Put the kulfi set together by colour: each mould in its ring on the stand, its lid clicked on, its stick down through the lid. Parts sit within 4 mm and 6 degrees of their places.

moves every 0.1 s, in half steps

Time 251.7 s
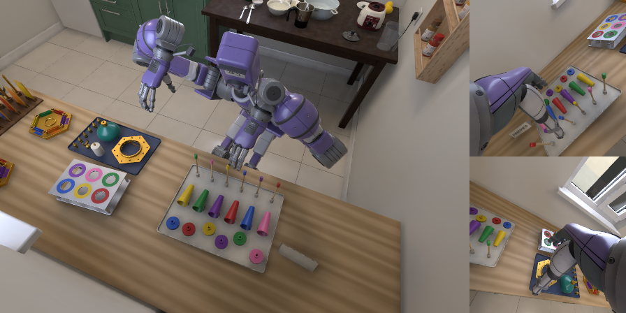C556 R445656417500600500444500417096t515488623i521606624m504606625r487607622e419655480 L517670373500600500556500583096t515512623i521394624m504394625r487393622e588665374

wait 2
Ri501500500r500489501
Ri502500500m501500500r500458494
Rm502500500r502436467
Rm502500500r503447447
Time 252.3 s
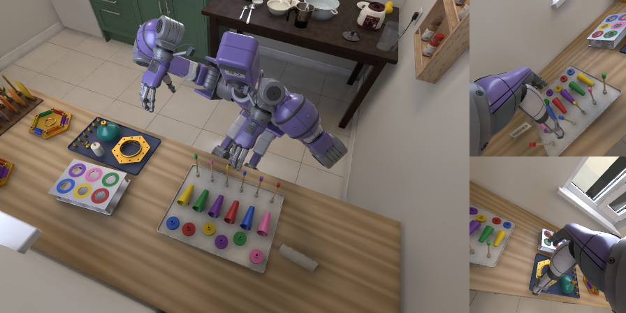C556 R445656417500600500444500417096t515488623i523605624m505606625r488565615e419655480 L517670373500600500556500583096t515512623i521394624m504394625r487393622e588665374

Ri501500500r502475456
Rr501495477
Rr500499493
Rr500500495
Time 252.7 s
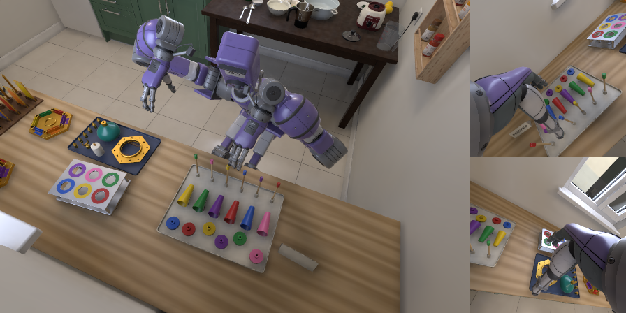C556 R445656417500600500444500417096t515488623i524605624m506606625r490539571e419655480 L517670373500600500556500583096t515512623i521394624m504394625r487393622e588665374

R501494502r500501496 L501494502
R502480501e503482503 L501480502e483498492
R503464503e505466505 L503464503e478488489
R503450503498500501500e507456502 L502452501498500501500e484470496
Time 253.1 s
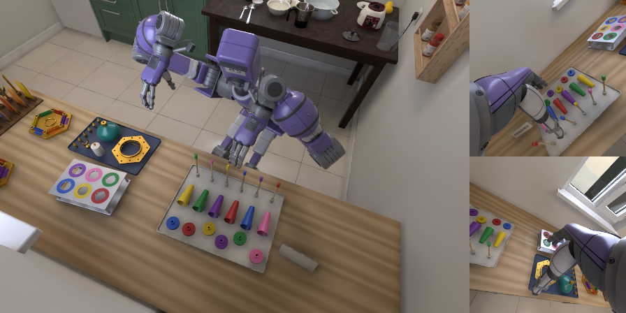C556 R446653417500600500444500417096t515488623i524605624m506606625r490540566e420651481 L517666373500600500556500583096t515512623i521394624m504394625r487393622e586664373

R501446502e508454500 L501446502e491458505
R500452500e508456500 L498450501e496456507
R499462498e505462503 L500462500e500462506
R499460498e505462503 L499462498e502462506
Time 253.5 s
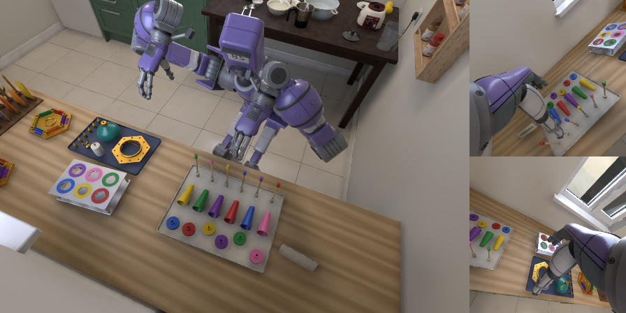C556 R446641418500600499444499417096t515488623i524605624m506606625r490540566e421642481 L517655374500600499556501583096t515512623i521394624m504394625r487393622e585655374

R499460498e504462501 L499460498e502462506
R498460499e504462501 L499460498e499462504
R498464499e502464501 L499464498e501464504
R499474498502500499500e501468504 L498474499502500499500e505468505
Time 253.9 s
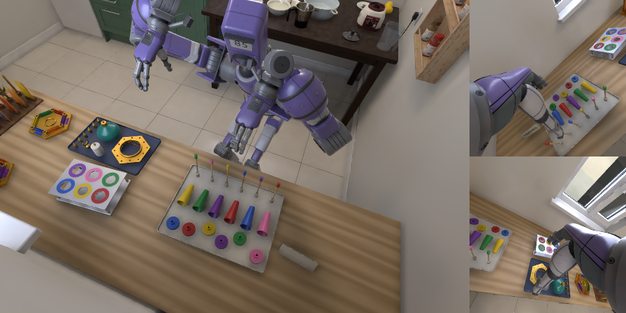C556 R446633418500600499444499417096t515488623i524605624m506606625r490540566e422634481 L517647373500600499556501583096t515512623i521394624m504394625r487393622e585647375

R499488496 L498488499
hold
L499500498
hold
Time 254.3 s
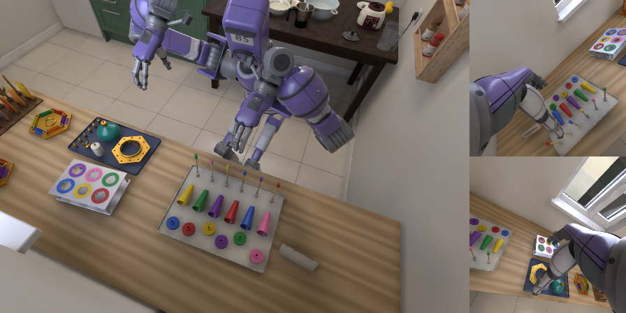C556 R445631417500600500444500417096t515488623i524605624m506606625r490540566e422631481 L517645373500600500556500583096t515512623i521394624m504394625r487393622e585645375

R501498502
hold
B502500507
B505499521
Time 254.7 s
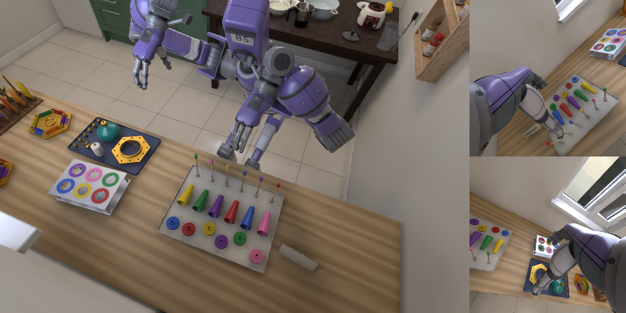C556 R445631417500600500444500417096t515488623i524605624m506606625r490540566e422631480 L517645373500600500556500583096t515512623i521394624m504394625r487393622e586645375

B509499537
B513499552
B516499562
B517499569
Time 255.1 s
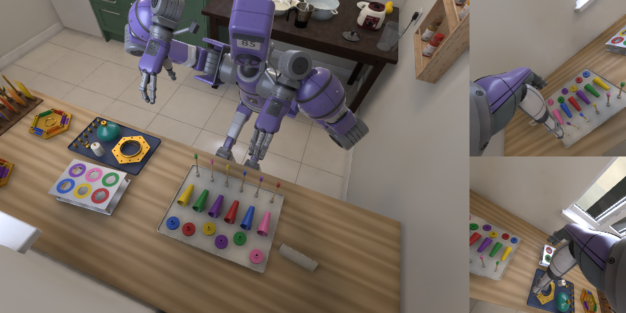C556 R455631400500600500457500410096t515488623i524605624m506606625r490540566e422631460 L532645367500600500543500590096t515512623i521394624m504394625r487393622e599645379

B517499568
B515498562
B513498553
B510499540
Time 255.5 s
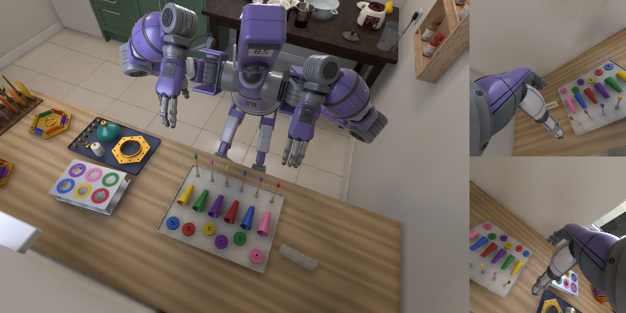C556 R470631380500600500475500403096t515488623i524605624m506606625r490540566e426631433 L552645362500600500525500597096t515512623i521394624m504394625r487393622e615645387

B506500524
B503500512
B503499513
B506496527
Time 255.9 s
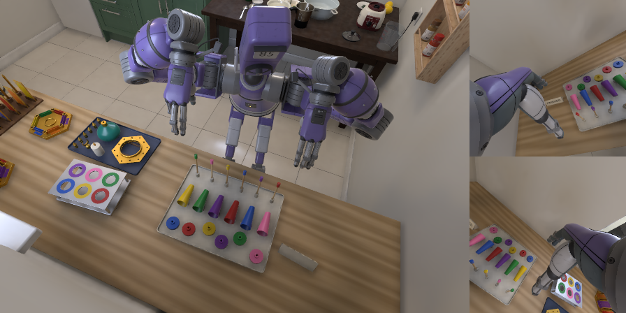C556 R475631375500600500480500402096t515488623i524605624m506606625r490540566e429631425 L558644361500600500520500598096t515512623i521394624m504394625r487393622e620645390

B510494544
B513493557
B515493565
B515493569
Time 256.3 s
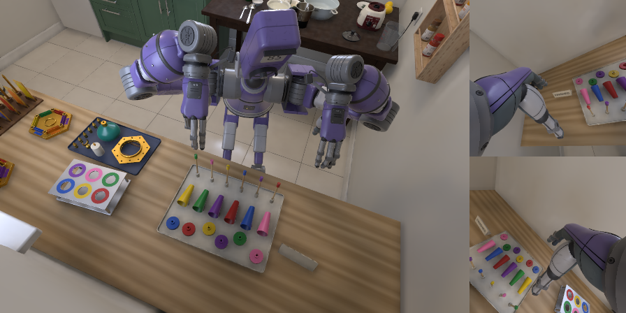C556 R489631362500600500496500400096t515488623i524605624m506606625r490540566e435631405 L573645362500600500504500600096t515512623i521394624m504394625r487393622e630645400

B515493567
B513493558
B510494546
B507496531
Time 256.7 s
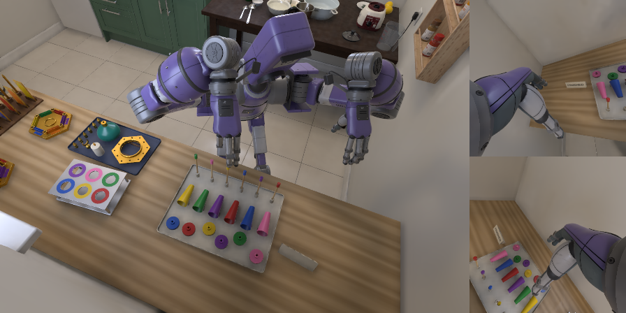C556 R507631351500600500513500401096t515488623i524605624m506606625r490540566e447631383 L590645365500600500487500599096t515512623i521394624m504394625r487393622e639645413

B503499515
hold
hold
hold
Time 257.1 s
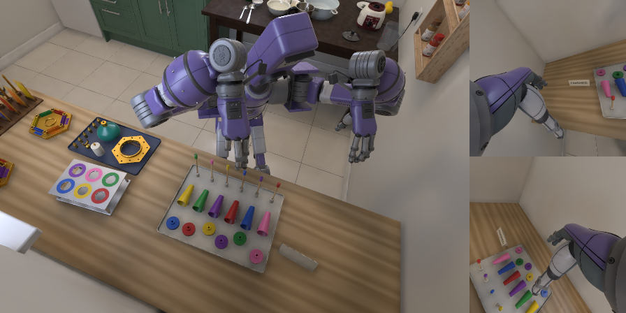C556 R510631350500600500516500401096t515488623i524605624m506606625r490540566e449631380 L593645367500600500484500599096t515512623i521394624m504394625r487393622e641645415

hold
hold
hold
hold
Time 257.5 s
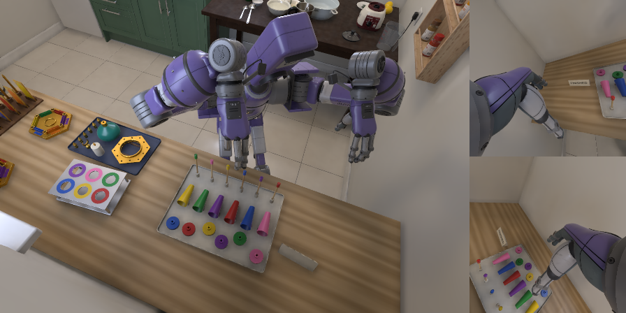C556 R510631350500600500516500401096t515488623i524605624m506606625r490540566e449631381 L592645367500600500484500599096t515512623i521394624m504394625r487393622e641645415

L521506507e517504524
L545514515e531510547
L571520524e541526561
L584524529e544536571
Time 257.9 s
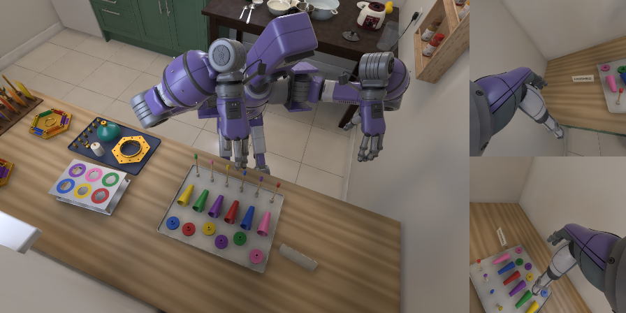C556 R510631350500600500516500401096t515488623i524605624m506606625r490540566e449631380 L603648370500600500484500599096t515512623i521394624m504394625r487393622e646647424

L591526531e542542578
L596528532e537542585
L594528533
L596528532
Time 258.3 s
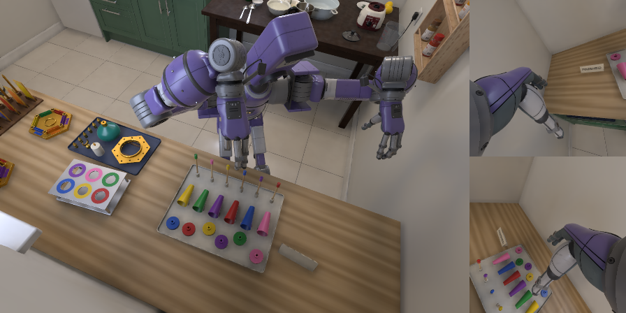C556 R510631350500600500516500401096t515488623i524605624m506606625r490540566e449631381 L624654377500600500484500599096t515512623i521394624m504394625r487393622e654656441

L598530534
L596528532
L591526531
L582524528
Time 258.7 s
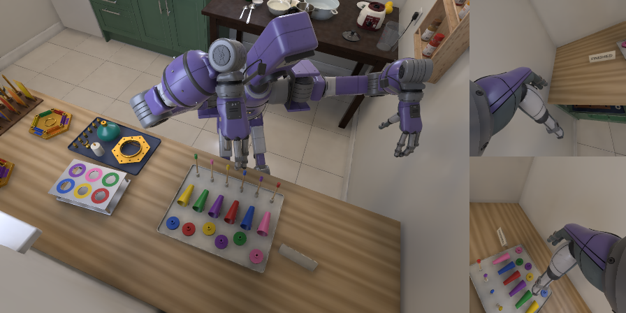C556 R510631350500600500516500401096t515488623i524605624m506606625r490540566e449631380 L644660384500600500484500599096t515512623i521394624m504394625r487393622e656662458

L564518522
L545514515
L522506506
L509502502
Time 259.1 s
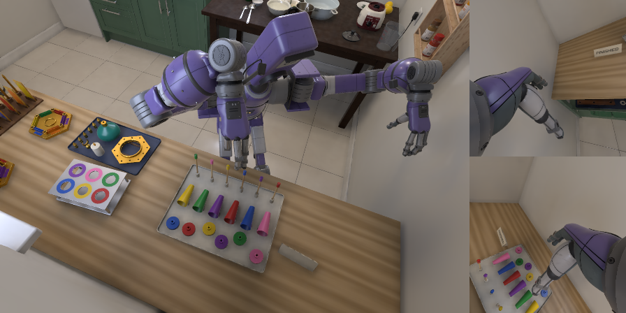C556 R510631350500600500516500401096t515488623i524605624m506606625r490540566e449631380 L652662387500600500484500599096t515512623i521394624m504394625r487393622e656664465

hold
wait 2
R502500501
R509502504503500495500
R519504507506502490500
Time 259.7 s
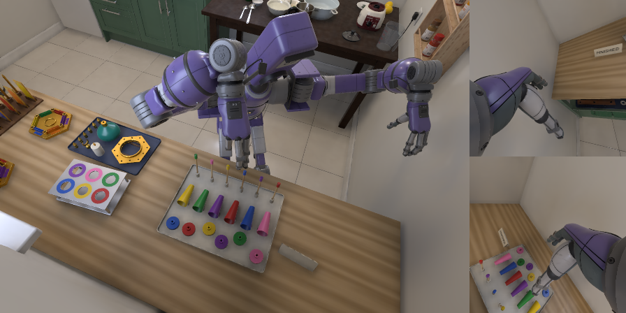C556 R512631350502600501516501401096t515488623i524605624m506606625r490540566e449631380 L652662387500600500484500599096t515512623i521394624m504394625r487393622e656664465

R526506512510502485500e501498502
R536506517513502478500e497496505
R543506522517504473500e501496502
R551506528523506471500e501496502
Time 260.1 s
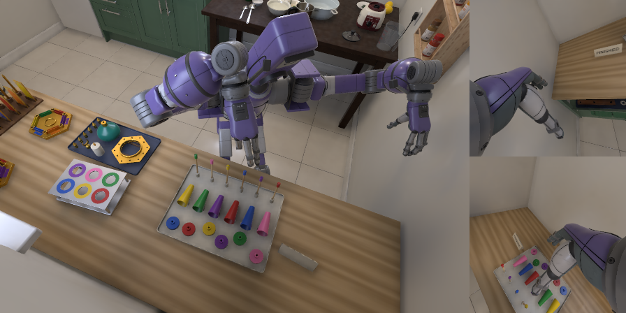C556 R520633355519597512514510401096t515488623i524605624m506606625r490540566e449631381 L652662387500600500484500599096t515512623i521394624m504394625r487393622e656664465

R557506536530510465500e502496501
R561502544535512462500e501498502
R565496549543514459500e504498499
R567490557553518459500e502496501 L500500500
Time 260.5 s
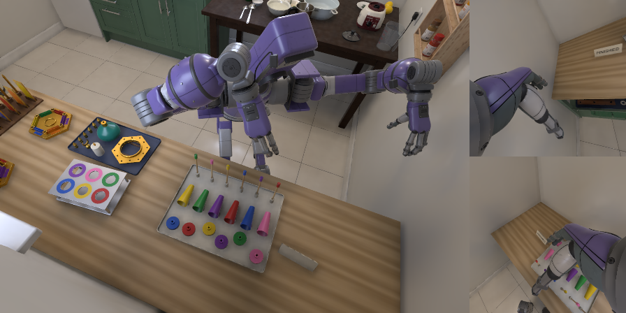C556 R533632364543585532511530405096t515488623i524605624m506606625r490540566e450630381 L652662387500600500484500599096t515512623i521394624m504394625r487393622e656664465

R568484560563524458500e501496502
R567474565572528460500e501496502
R563466564581530464500e502496501
R557458559591532467500e501496502
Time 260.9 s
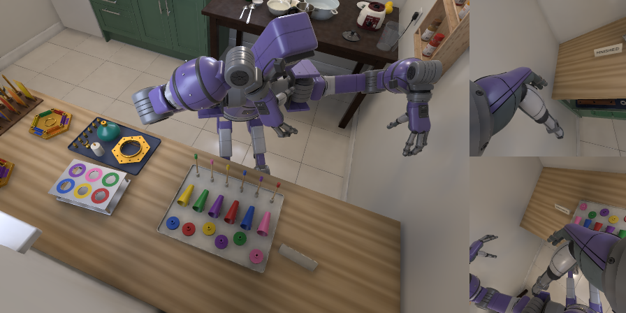C556 R550624380574537556509577437096t515488623i524605624m506606625r490540566e451629381 L652662387500600500484500599096t515512623i521394624m504394625r487393622e656664465

R554448554600536473500e501496502
R547442545606538480500e502496501
R544436534618538485500e502496501
R541434520626538491500e502496501
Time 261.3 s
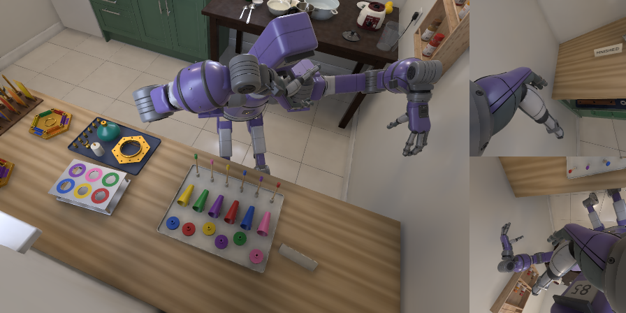C556 R561610389590484540513599510096t515488623i524605624m506606625r490540566e451628382 L652662387500600500484500599096t515512623i521394624m504394625r487393622e656664465

R533436506628534499500e502496501
R529442492633530503500e502496501
R523434484633524501500e501498502
R508406485619514487500e498504499
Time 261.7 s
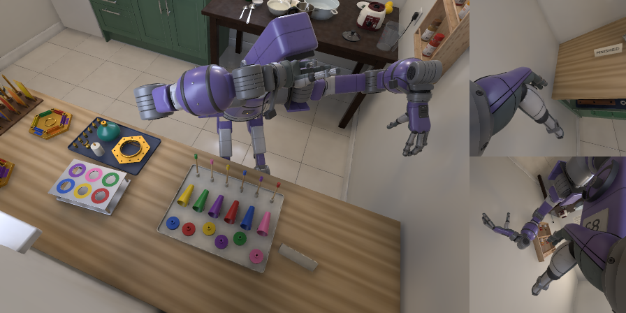C556 R567597386595469499520558579096t515488623i524605624m506606625r490540566e452627382 L652662387500600500484500599096t515512623i521394624m504394625r487393622e656664465

R490382484605508474500e495508497
R477382475598506472500e493508498
R471396462597504474500e497510495
R470416456594500479500e495510495
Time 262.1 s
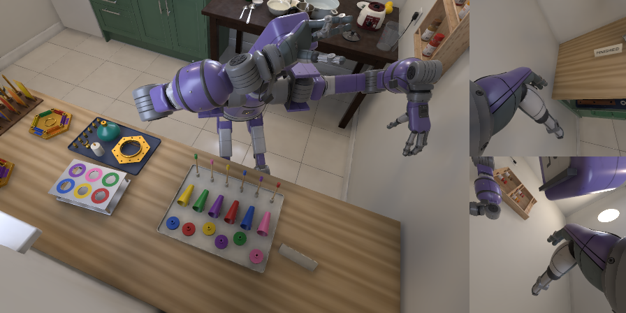C556 R563573379588466468528484595096t515488623i524605624m506606625r490540566e451627382 L652662387500600500484500599096t515512623i521394624m504394625r487393622e656664465

R471436452593498485500e495510495
R473456455586496489500e497510495
R476472459581494493500
R482486463576490496500
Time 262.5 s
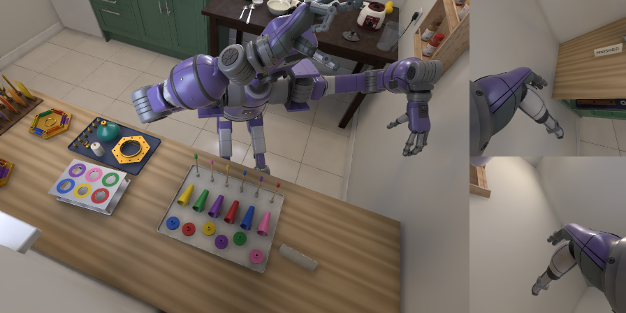C556 R558564368588490454522423560096t515488623i524605624m506606625r490540566e449629382 L652662387500600500484500599096t515512623i521394624m504394625r487393622e656664465

R486496471570490500500
R488502478565490501500e498506499
R490506486554490502500e499508496
R493512489549490503500e499506496
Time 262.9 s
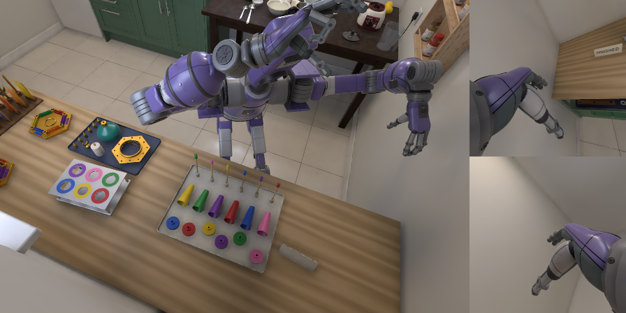C556 R556565364591509460520405525096t515488623i524605624m506606625r490540566e449630382 L652662387500600500484500599096t515512623i521394624m504394625r487393622e656664465

R496514493541490506500e499502498
R497512497533492506500e499502498
R498510501526494503500
R499508502519494503500
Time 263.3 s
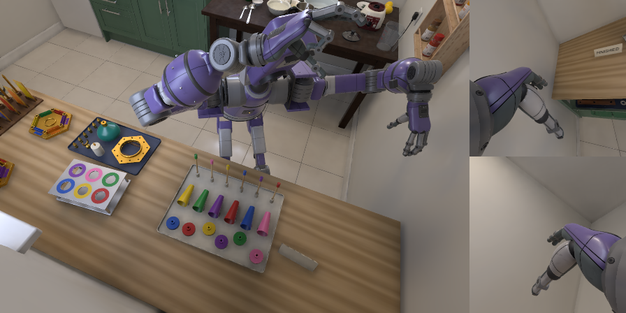C556 R555568364593522471523403499096t515488623i524605624m506606625r490540566e449630381 L652662387500600500484500599096t515512623i521394624m504394625r487393622e656664465

R498504501511496501500
hold
R500500500
hold
hold
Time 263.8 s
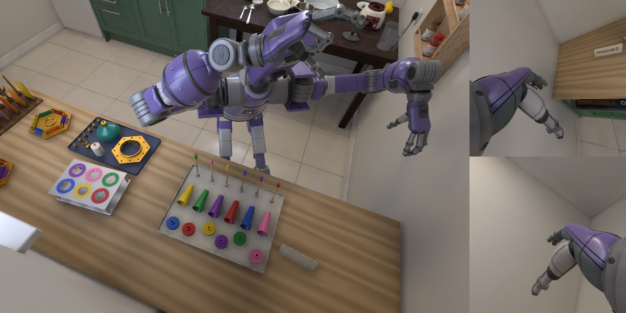C556 R555569364593523473523403497096t515488623i524605624m506606625r490540566e448631381 L652662387500600500484500599096t515512623i521394624m504394625r487393622e656664465

R498524492506498507500t500504501i500493501m500496500e501520487
R494552485511496511500t500510501i500487501m500490500e497536480
R493578475515494517500t500511501i500486501m500488500
R490590472518494520500t500512500i500488500m500488500 L500500500
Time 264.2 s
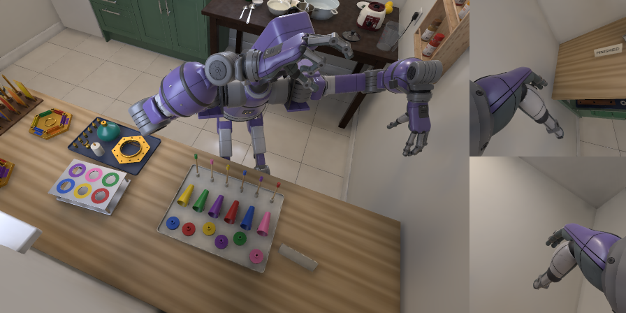C556 R554581361591534478533406489081t515498624i524592626m506596625r490540566e447637378 L652662387500600500484500599096t515512623i521394624m504394625r487393622e656664465

R490600472520492521500t500512500i500489500m500488500
R490602470521492523500t500513500i500490500m500488500
R491602467521492523500t500507500i500496500m500489500e487546491
R492604469521490523500t500505500i500496500m500495500e488546493
